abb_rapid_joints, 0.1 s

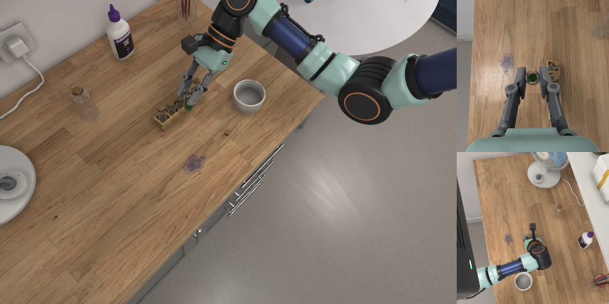R joints -6 21 80 41 -95 101, 464 200 159, -1 66 -76, 100 1 0, 20. Torso joints 575. Base. Camera 158 485 771, 21 -36 -91, -73 -68 10
MoveAbsJ [-5.8,21.1,80.4,41.0,-95.2,101.5], vmax, fine, tool0;
g_MoveTo 20.5;
Set_torso [574.9];
Set_base [0.0,0.0,0.0];

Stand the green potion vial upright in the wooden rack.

MoveAbsJ [-5.9,21.1,80.5,41.0,-95.3,101.5], vmax, fine, tool0;
g_MoveTo 1.1;
Set_base [33.3,-32.4,0.0];
